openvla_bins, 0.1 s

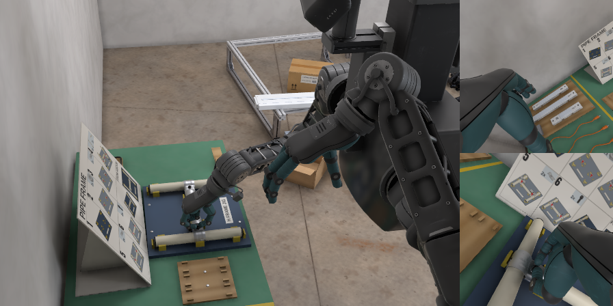R -94 215 1516, -2 82 57, -98 9 -16, 0, tips 16 36 106, 19 55 108, 6 44 65, -10 43 58. L 123 53 888, -3 82 58, 99 -7 15, 96, tips 15 12 123, 21 -106 124, 4 -106 125, -13 -107 122. Base. Camera 1848, 2 -82 -58

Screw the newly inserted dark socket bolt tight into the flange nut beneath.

128 128 128 129 129 129 0 128 128 128 128 128 128 128 128 128 128 128 128 128 128 128 128 128 128 255 128 128 128 128 128 128 128 128 128 128 128 128 128 128 128
